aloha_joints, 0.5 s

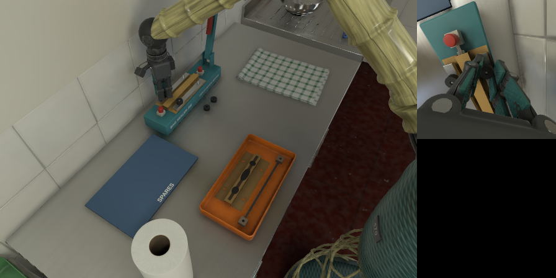R joints 135 12 -3 81 -8 -54 137, 861 -378 91, -1 0 -100, 60 -80 0, 21. Torso joints 608. Base. Camera 520 365 832, 15 -60 -78, -97 -23 -1
[2.354, 0.207, -0.051, 1.407, -0.137, -0.941, 2.399, 0.19, 0.608, 0.000, 0.000, 0.000]

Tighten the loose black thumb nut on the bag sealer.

[2.350, 0.330, 0.103, 1.406, -0.367, -0.975, 1.780, 0.32, 0.608, 0.000, 0.000, 0.000]
